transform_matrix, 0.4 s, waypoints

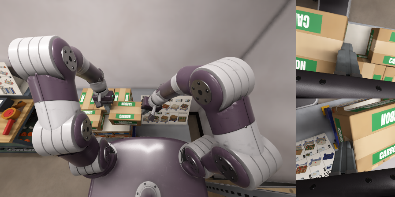R 306 27 476, 3 44 -90, 3 90 44, 0. L 314 218 482, -26 -7 -96, 2 100 -7, 0. Base. Head 0 58. Camera 11 2 1091, 53 0 -85, 0 -100 0
right matrix: -0.999 0.029 0.025 0.306 0.038 0.897 0.440 0.027 -0.010 0.441 -0.898 0.476; gripper: 0.000
left matrix: -0.966 0.017 -0.259 0.314 0.035 0.997 -0.067 0.218 0.257 -0.074 -0.964 0.482; gripper: 0.000
base: 0.000 0.000 0.000
head: -0.001 1.013

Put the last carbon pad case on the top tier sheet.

right matrix: -0.999 0.024 0.023 0.306 0.032 0.884 0.467 0.087 -0.009 0.467 -0.884 0.456
left matrix: -0.963 0.017 -0.267 0.314 0.035 0.997 -0.063 0.278 0.265 -0.070 -0.962 0.462
head: -0.003 1.013
